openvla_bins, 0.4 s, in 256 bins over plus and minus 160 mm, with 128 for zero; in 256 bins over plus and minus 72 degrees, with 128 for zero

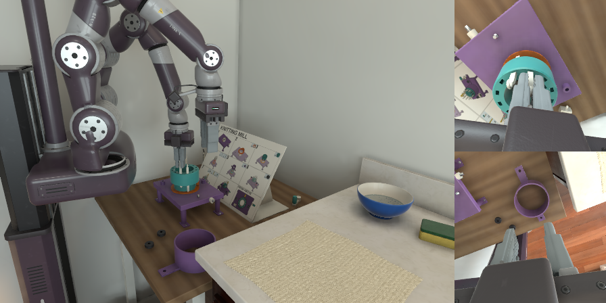R -48 -17 819, -2 95 32, 37 30 -88, 36. L -169 44 1109, -1 95 32, -99 -6 15, 7. Base. Camera 599, 1 -95 -32

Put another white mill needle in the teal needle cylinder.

128 128 128 128 128 128 99 128 139 132 128 128 128 0 128 128 128
